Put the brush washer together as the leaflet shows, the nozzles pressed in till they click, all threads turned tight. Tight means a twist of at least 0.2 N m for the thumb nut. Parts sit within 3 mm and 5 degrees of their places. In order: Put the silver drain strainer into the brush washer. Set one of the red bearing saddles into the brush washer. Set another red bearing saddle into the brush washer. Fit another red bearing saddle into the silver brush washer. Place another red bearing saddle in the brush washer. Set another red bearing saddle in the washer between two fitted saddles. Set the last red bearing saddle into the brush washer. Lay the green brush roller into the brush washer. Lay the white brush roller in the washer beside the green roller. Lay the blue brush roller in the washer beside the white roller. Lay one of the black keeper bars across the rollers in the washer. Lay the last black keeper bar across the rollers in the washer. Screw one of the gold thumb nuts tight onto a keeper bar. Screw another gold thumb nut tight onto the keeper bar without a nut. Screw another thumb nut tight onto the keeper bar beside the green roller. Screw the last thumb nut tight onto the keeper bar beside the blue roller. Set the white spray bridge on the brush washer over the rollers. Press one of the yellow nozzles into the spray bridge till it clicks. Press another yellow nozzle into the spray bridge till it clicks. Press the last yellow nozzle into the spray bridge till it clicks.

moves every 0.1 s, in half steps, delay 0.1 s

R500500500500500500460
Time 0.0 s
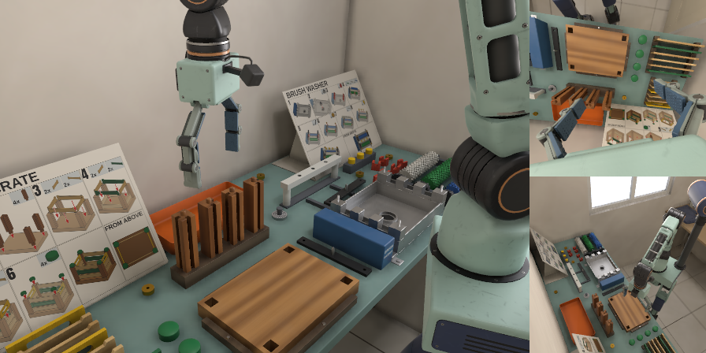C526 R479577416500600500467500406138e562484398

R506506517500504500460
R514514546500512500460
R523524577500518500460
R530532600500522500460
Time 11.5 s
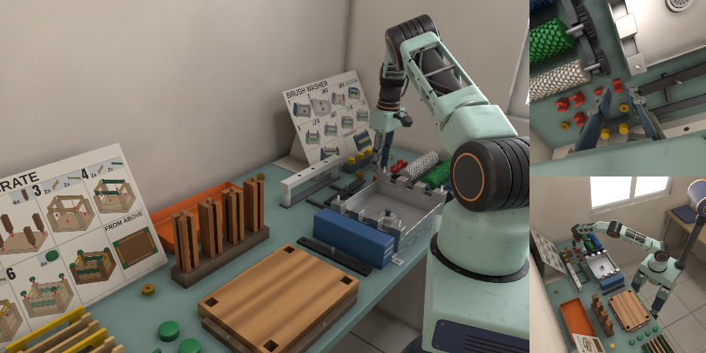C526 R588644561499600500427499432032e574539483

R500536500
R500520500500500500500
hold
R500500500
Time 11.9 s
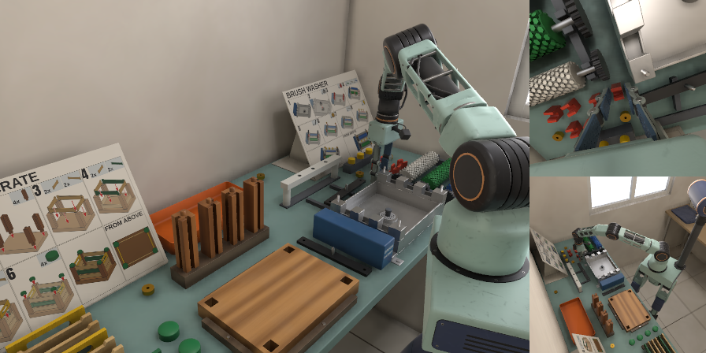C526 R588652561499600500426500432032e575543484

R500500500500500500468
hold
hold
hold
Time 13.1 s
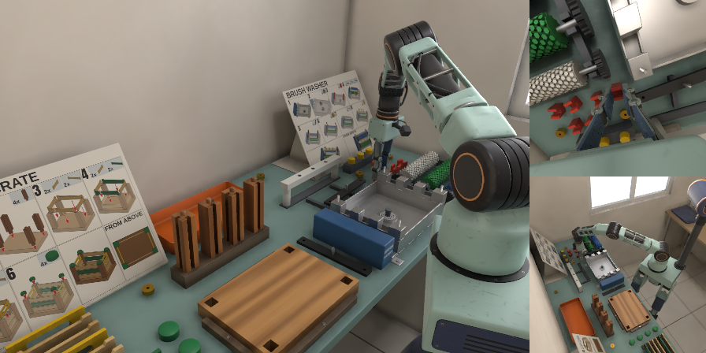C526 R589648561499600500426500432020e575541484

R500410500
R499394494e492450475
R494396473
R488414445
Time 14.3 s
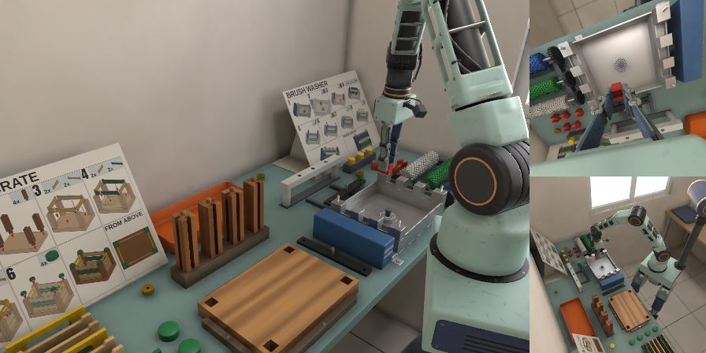C526 R580621515500600501430501429020e568498449

R479506386496496501500
R481508385498496500500
R479514388
R482522400498498500500
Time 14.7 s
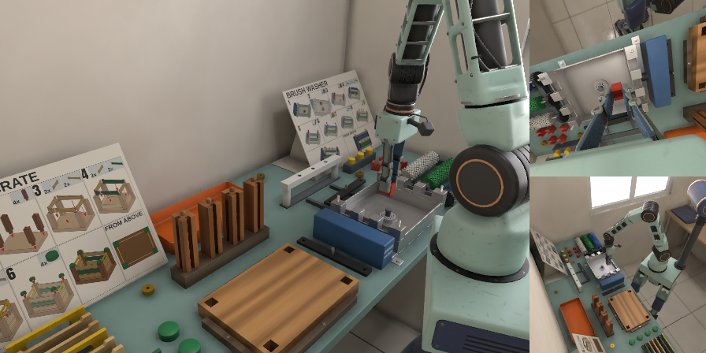C526 R575623489499600501432500427020e571489432

R488536435
R495544470498498498500
R498532492
R500514500
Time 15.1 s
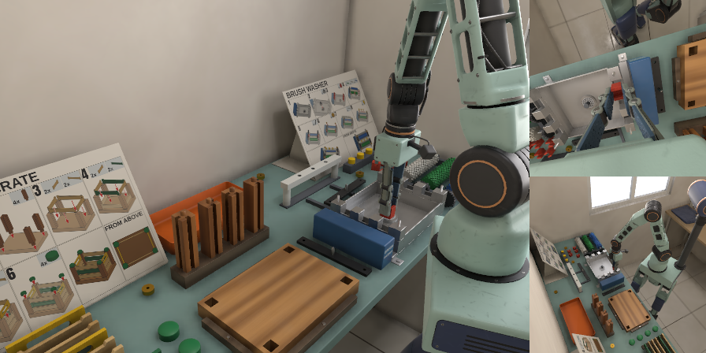C526 R573631477500600500433500426020e571487428

R500504502
hold
hold
R500500500
hold
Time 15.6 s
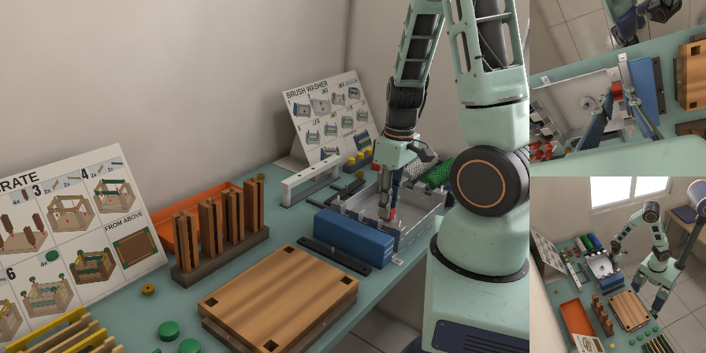C526 R573632477500600500433500426020e570488430

hold
R500506498
R502512498
R502516500
R500518500502500502500
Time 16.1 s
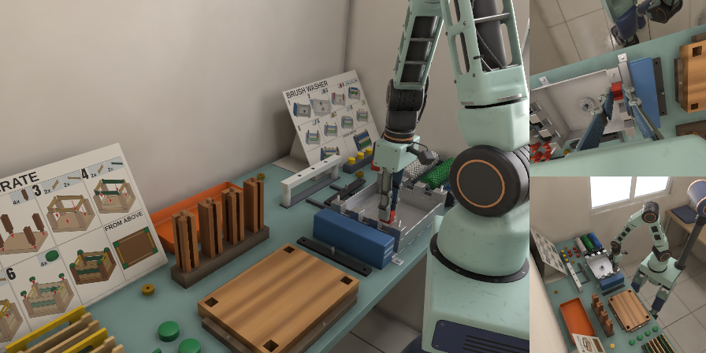C526 R573633477500600500433500426020e570489431

R500522500e490510519
R500526500500500500500
R500526500
R500524500
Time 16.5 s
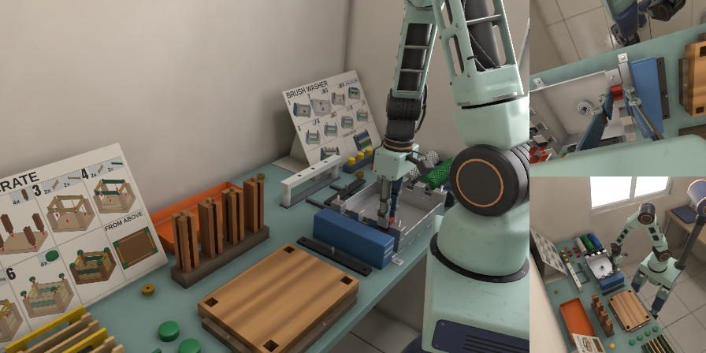C526 R573639477500600500433500426020e568491436

R500514500
hold
hold
R500500500500500500510
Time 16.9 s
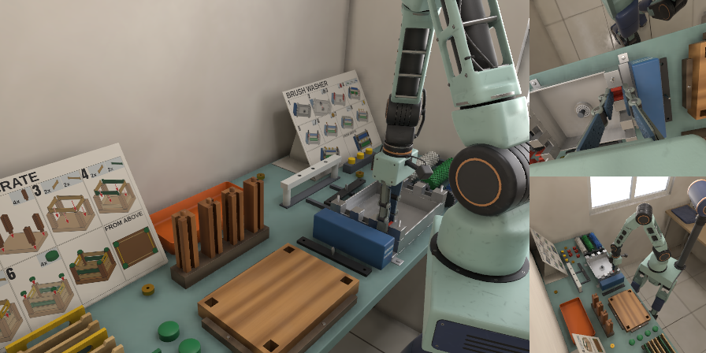C526 R573641477500600500433500426020e567492439

hold
hold
hold
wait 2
R500490500
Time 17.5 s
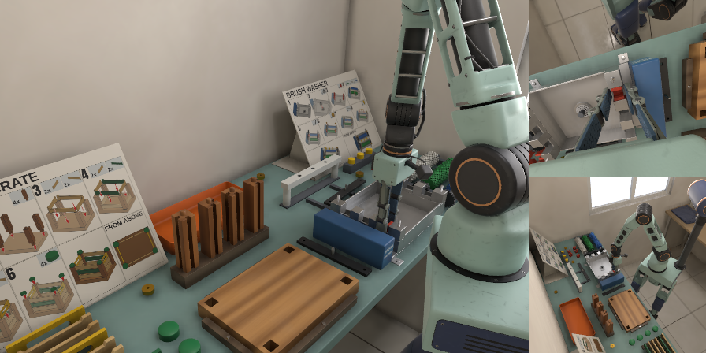C526 R573641477500600500433500426030e567492439

R500478500
R500472498
R498472500500500500512
R493462506
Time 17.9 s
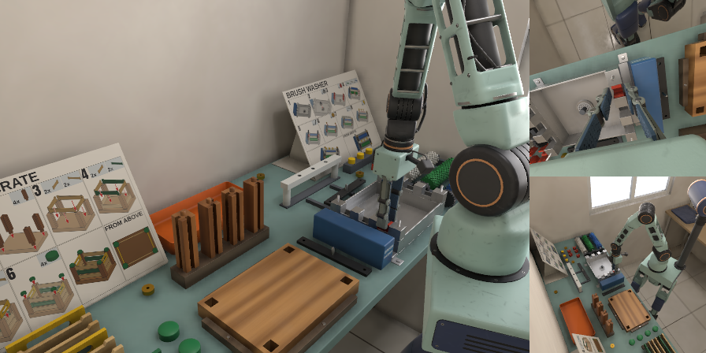C526 R573637477500600501433500426030e568490435

R483454516500498500500
R459464536500490500500
R435480558500484500500
R421494569500484498500
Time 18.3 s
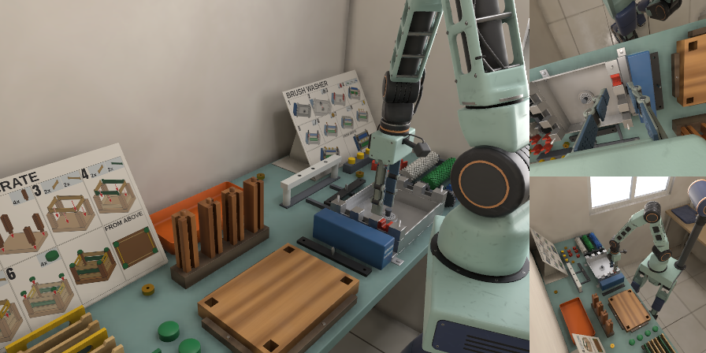C526 R568629481499600501435500424042e568488429

R422498565500484500500
R440500550500488502500
R459500536500492502500
R480500519
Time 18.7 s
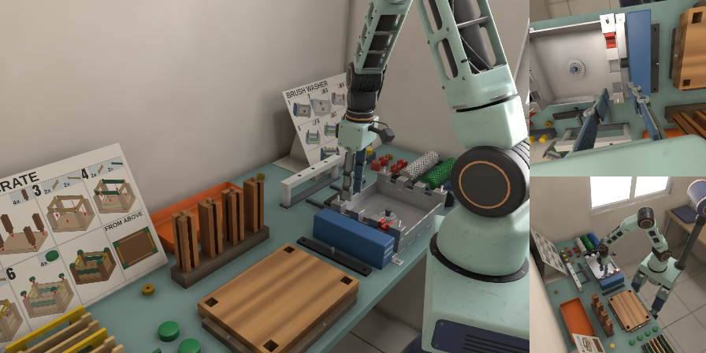C526 R553628495500600500444500417042e560493436

R493500506
hold
hold
hold
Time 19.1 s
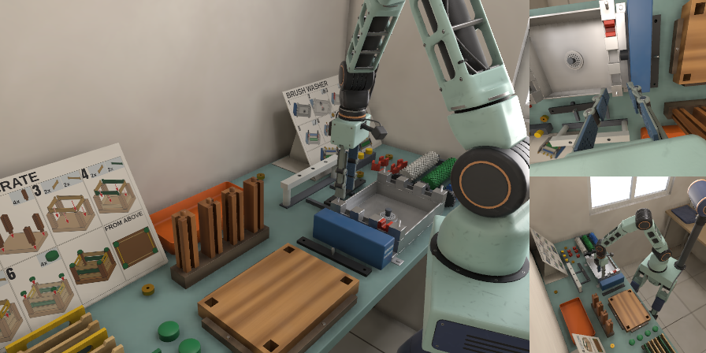C526 R550628497500600500446500416042e558494437

B499496494
B497490483
R502500502 B496483470
B494477460
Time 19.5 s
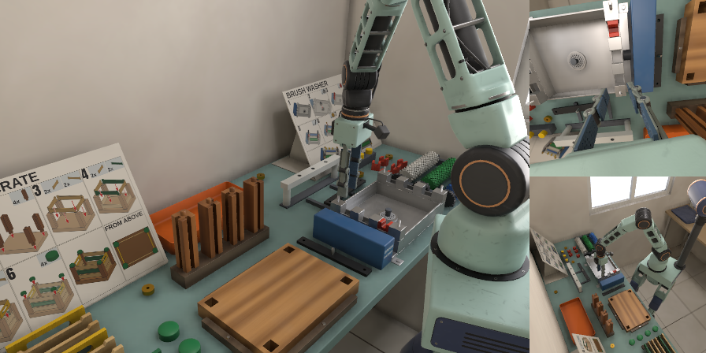C526 R552628498500600501444500417042e560494439

B492472452
B491469447
B490468443
B490468443
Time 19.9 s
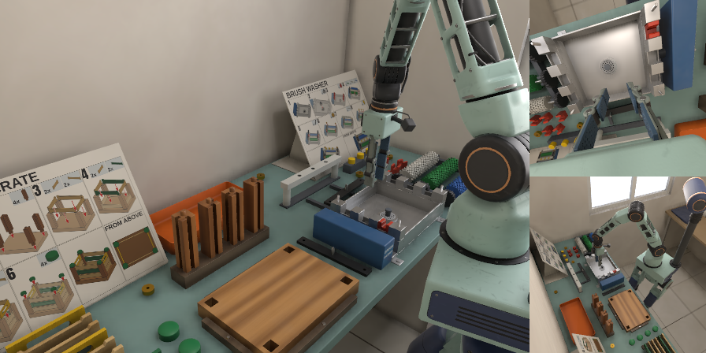C526 R576628514499600501433500426042e574494454

B491469446
B492472451
B494477459
B495483469
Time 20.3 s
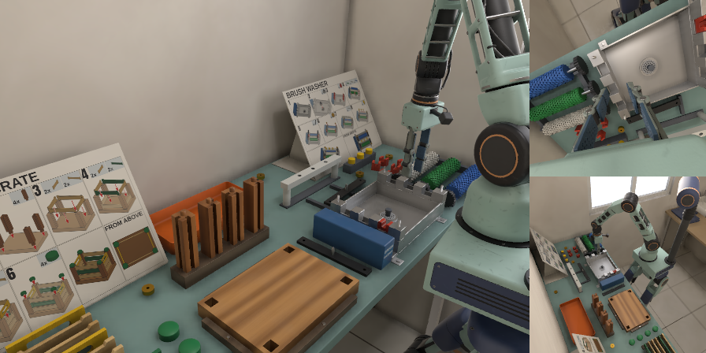C526 R601628526499600500422500437042e593494468

B497489480
hold
hold
hold
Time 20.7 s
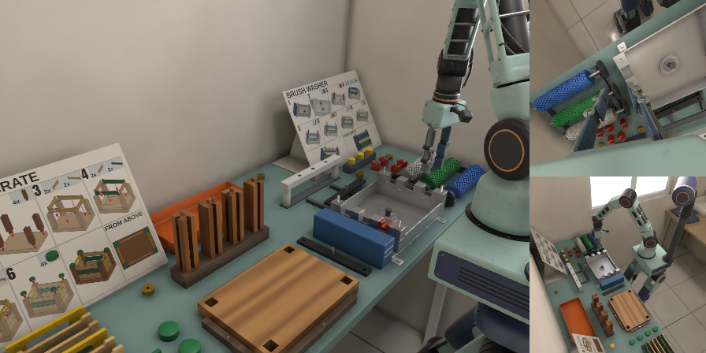C526 R616628531499600500417499444042e601494472

hold
hold
hold
R487504525500496500500
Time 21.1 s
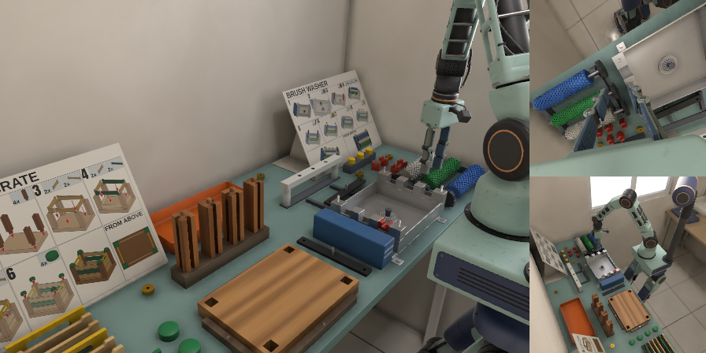C526 R615628531500600501417500444042e600494472

R474506557500490500500
R459512583500486500500
R452514597500484500500
R449514604500482500500
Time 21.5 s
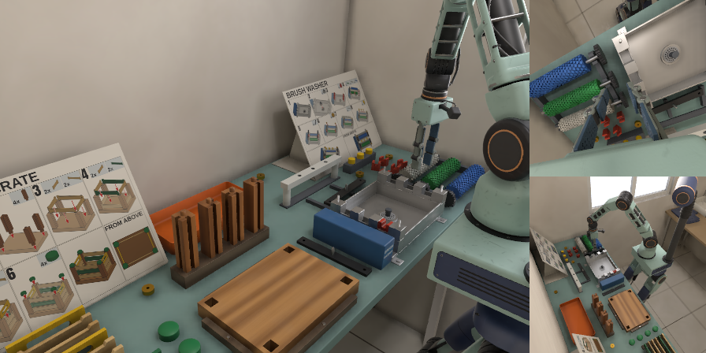C526 R612629539500600500420500440042e598499479

R449514604500482500500
R452524599500484500500
R456536588502484502500
R473546555502490502500
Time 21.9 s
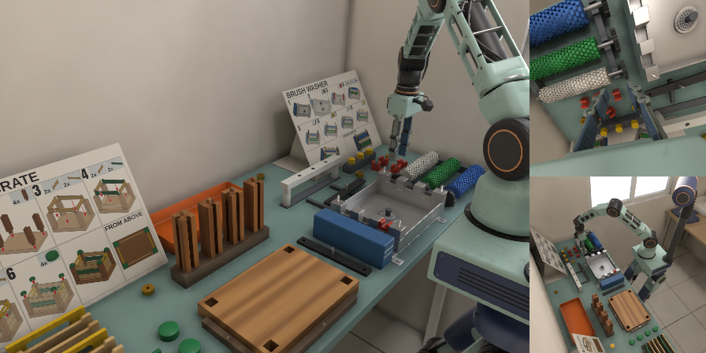C526 R600633564500600499430499429042e593514493

R489548523
R497532507
R500514500
hold
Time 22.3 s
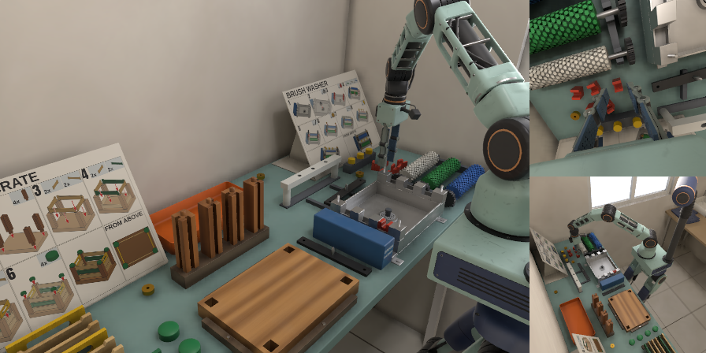C526 R596642572500600499433499425042e592523500

hold
R500500500
hold
hold
R500522500
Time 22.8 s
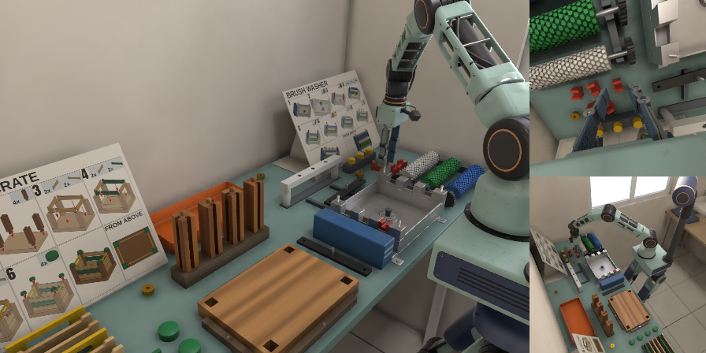C526 R596642572499600500433500426042e593523500

R498542500
R498544500
R500534500
R502520500
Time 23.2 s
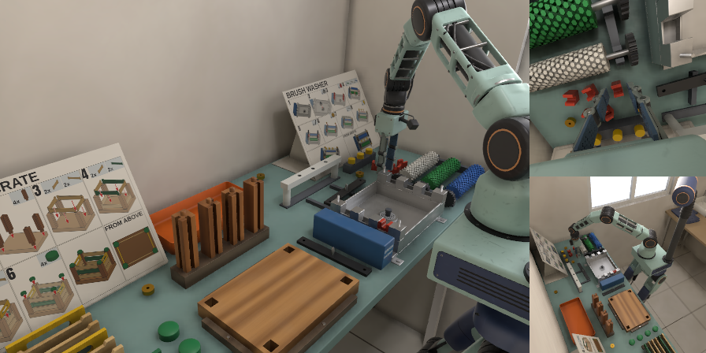C526 R595649572499600500433499426042e592527502

hold
hold
R500500500500500500460
R500500500500500500460
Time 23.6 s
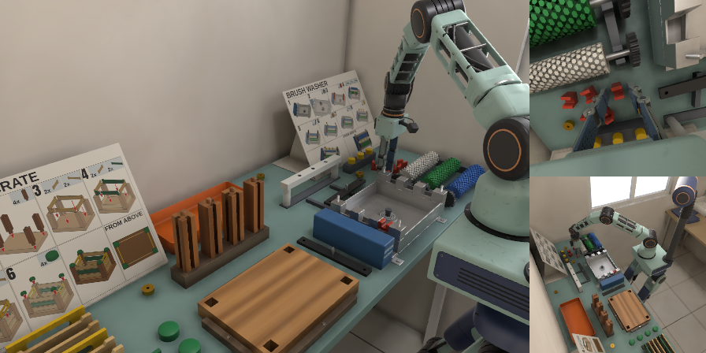C526 R596652572499600500433499426042e592528503

R500500500500500500460
hold
hold
hold
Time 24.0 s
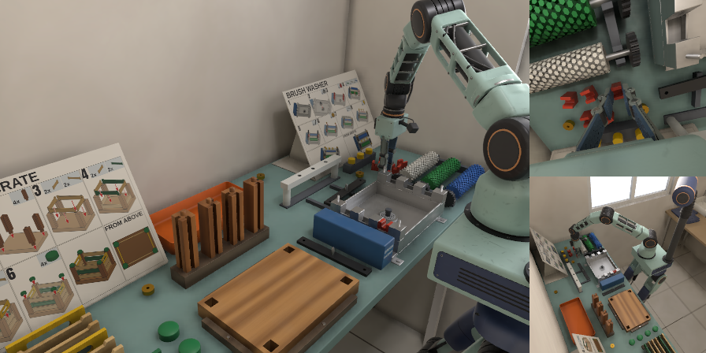C526 R596652572499600500433499426021e592528503

hold
hold
R500488500
R500472500
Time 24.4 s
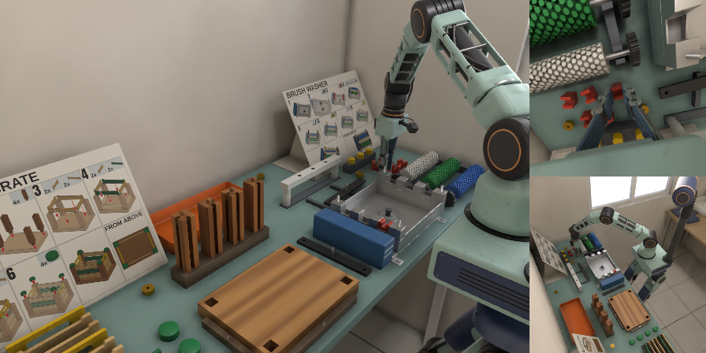C526 R596651572499600500433499426020e592528503

R500450498e494472481
R498430492
R497414468
R497406441
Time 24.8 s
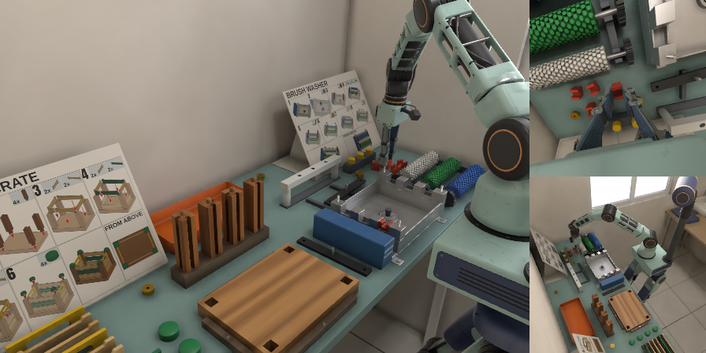C526 R595639570499600500433500426020e592522499

R493418413
R491440395498502498500
R492472391
R493500403498502500500
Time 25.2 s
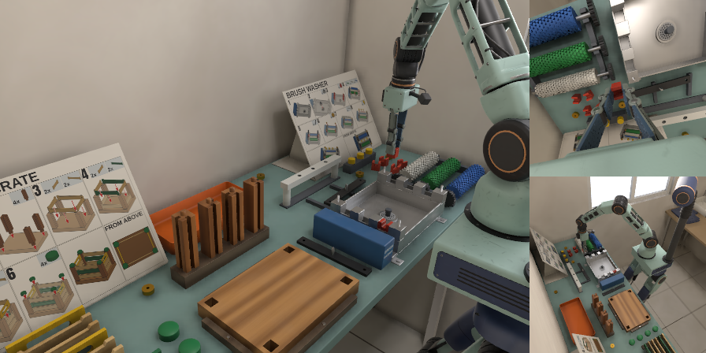C526 R594623551500600501433501426020e592503482

R495532440
R499550478
R500540498
R500518500
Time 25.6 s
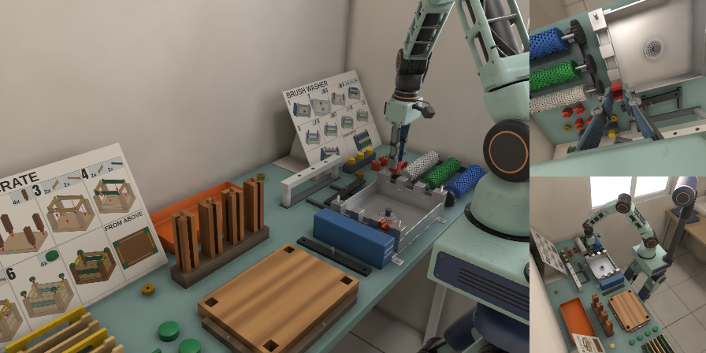C526 R593630540500600500432500426020e592499476

R500504500500500500500
hold
hold
hold
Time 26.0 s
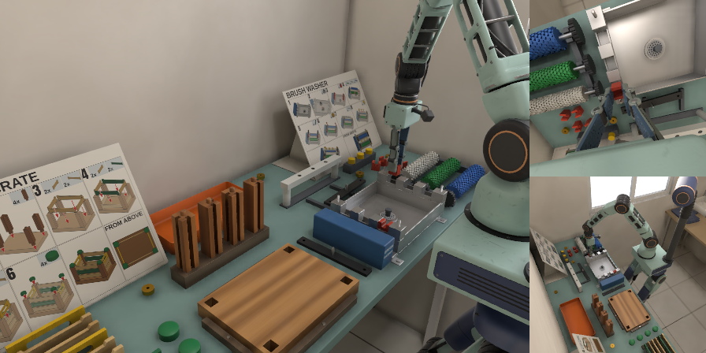C526 R593632540499600500432499427020e592500478

hold
R502506502
R502512502500498500500
R500516502
R500518500
R500522500
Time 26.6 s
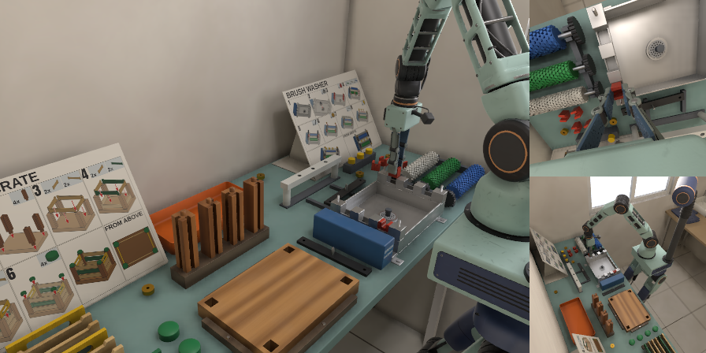C526 R593634540499600500433499426020e592501479

R500526500
R500526500
R500524500
R500514500
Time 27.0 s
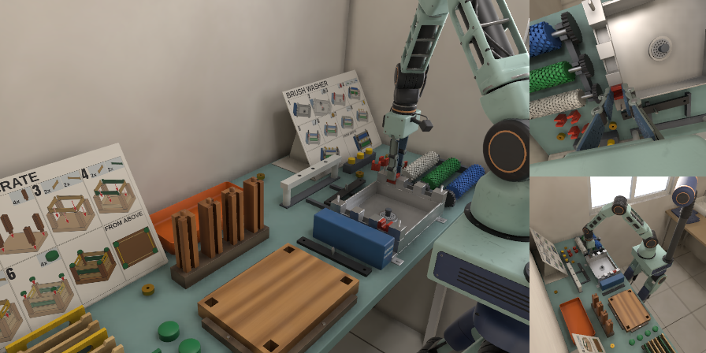C526 R593639540500600500433499426020e591504482

hold
hold
R500504500500500500510
hold
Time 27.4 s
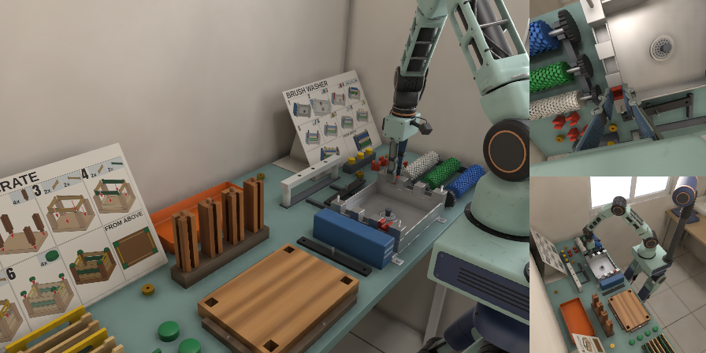C526 R593641540499600500433499426020e591504483

R500502500
hold
hold
hold
R500488500
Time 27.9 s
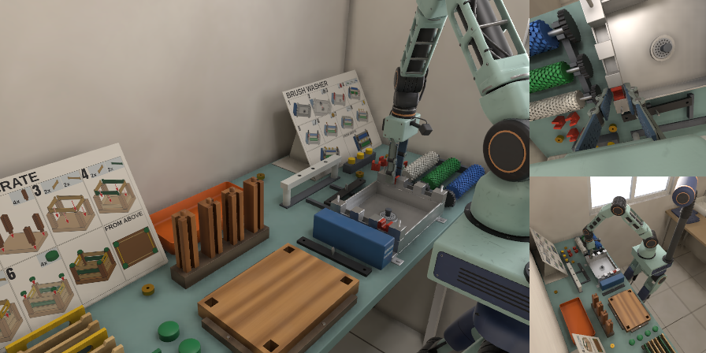C526 R593641540499600500433499426030e591505483

R500478500
R500474500
R500470500
R501450506
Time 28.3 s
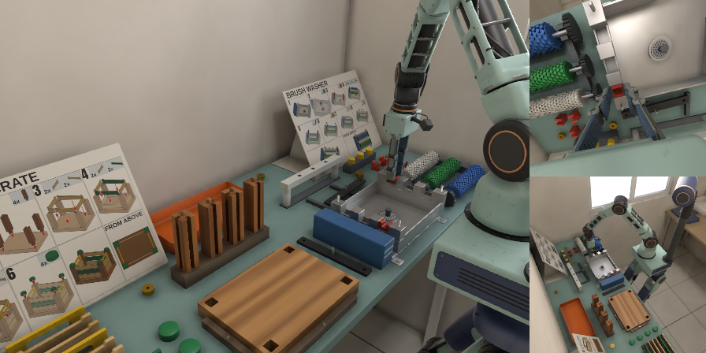C526 R593637540499600500433499426030e592503481

R508436517500502500503
R522448552500508500500e501502504
R539474590500514498500
R548500612498516498500
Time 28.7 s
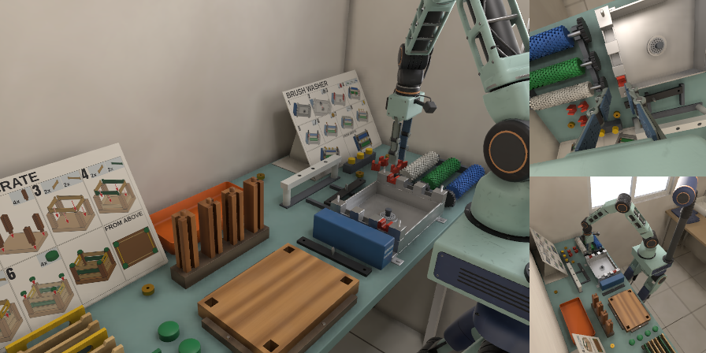C526 R596625545499600500431500428033e593500478

R550518614500516500500
R550526616502516500500
R548530614502516500500
R548538612502516500500
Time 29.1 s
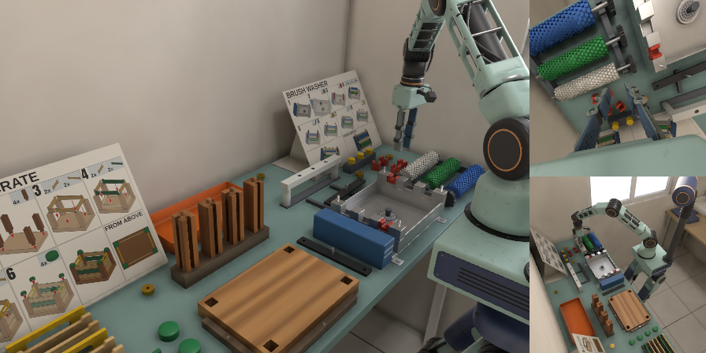C526 R606627570500600499423499437033e596515495

R541546601502516502500
R527556566
R513558530
R502538508504502499500
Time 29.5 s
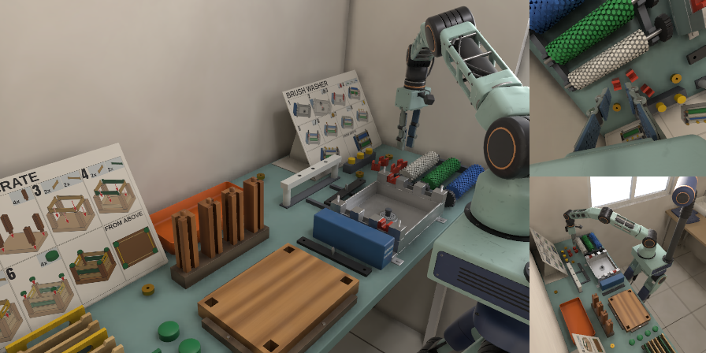C526 R615635590500600498417499445033e604538510

R498516502
hold
hold
hold
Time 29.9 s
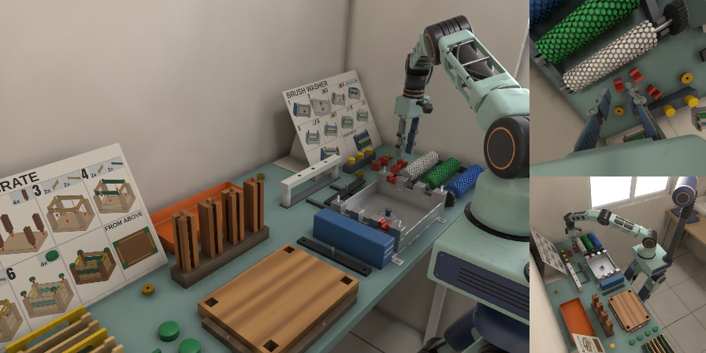C526 R616642591500600500416500446033e604541511

R500524500
R500544502500502500500
R500550502
R498538500
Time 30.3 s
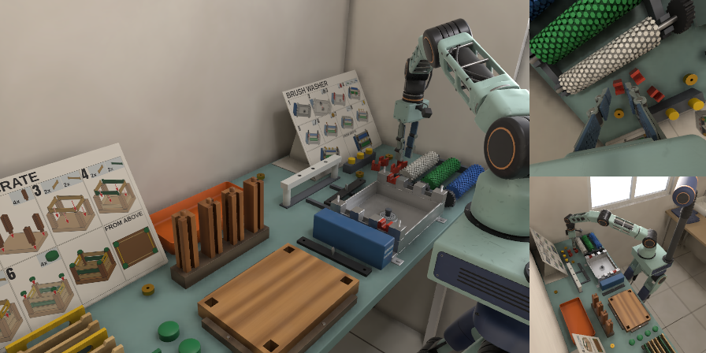C526 R616647592500600500416500446033e604544512

R498522500
R500506500
hold
R500500500500500500466
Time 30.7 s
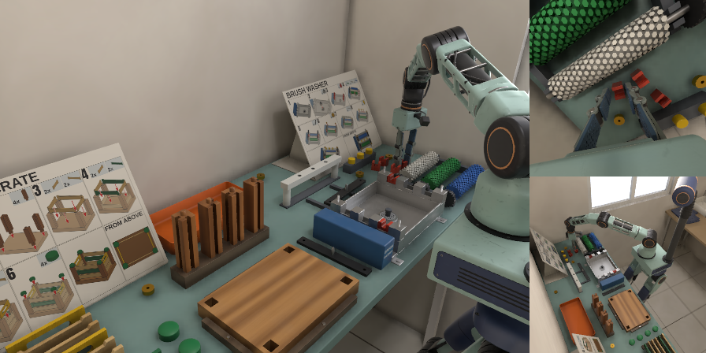C526 R615653592500600500415500447033e604547513

R500500500
hold
hold
hold
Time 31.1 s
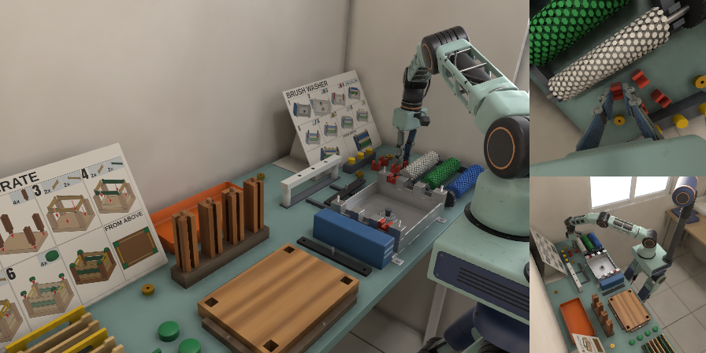C526 R616653592500600500415500447021e604547513

hold
hold
hold
R500488500
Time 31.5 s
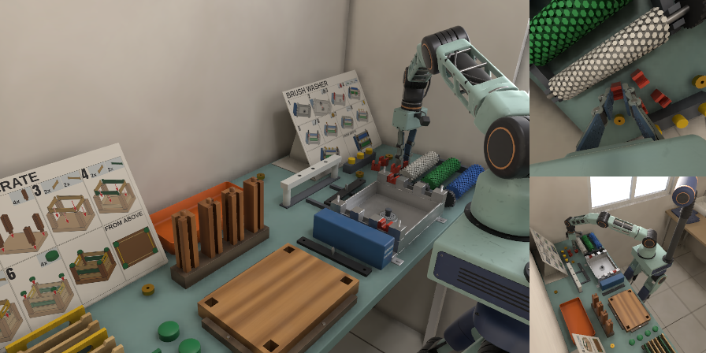C526 R616652592500600500415500447020e604547513

R500474500
R500454500
R499438496
R500418480500498500500
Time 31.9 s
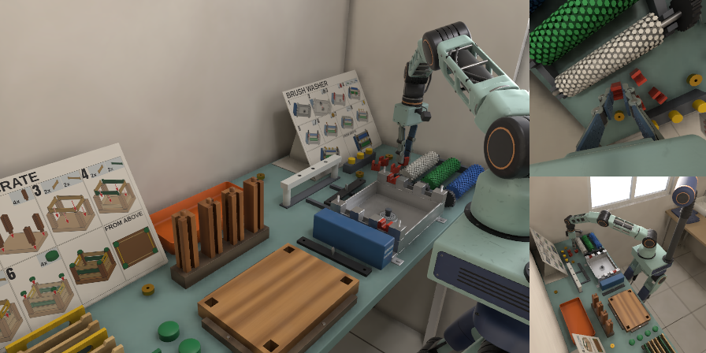C526 R616647592500600500415500447020e604544512

R500412455500496500500e483412461
R499432424498492500500
R498462398498488498500
R497482386498486498500
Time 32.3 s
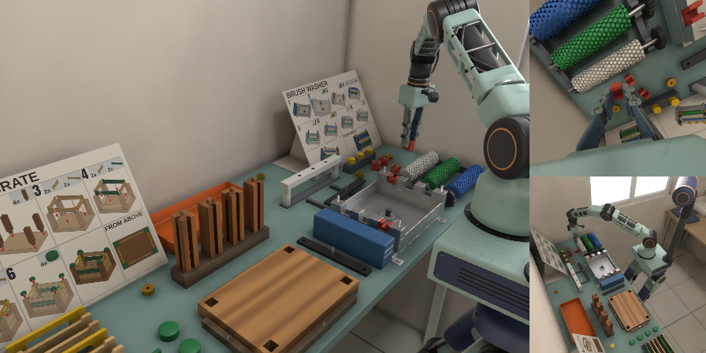C526 R615630582500600501417500444020e601525503

R497486384498486500500
R497488386498488500500
R499488384496488499500
R497488384496488499500
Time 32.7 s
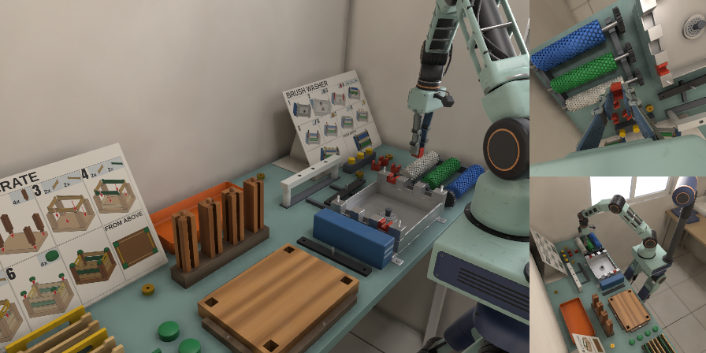C526 R615627557500600501423501436020e600505487

R497488386498486500500
R497494388498486500500
R498506398498488500500
R499526433
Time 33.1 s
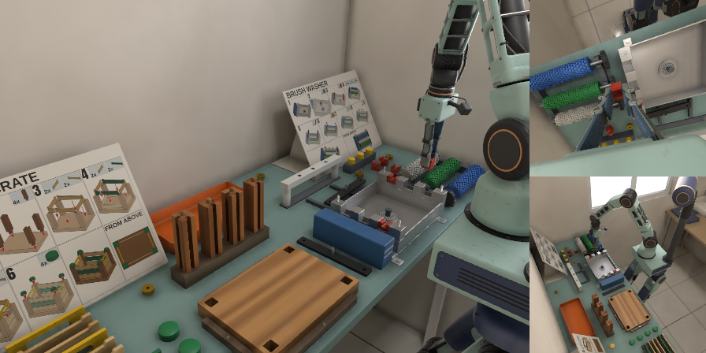C526 R614625531500600501430500428020e602493470

R499540469
R500532492
R500514500
R500504502500498500500
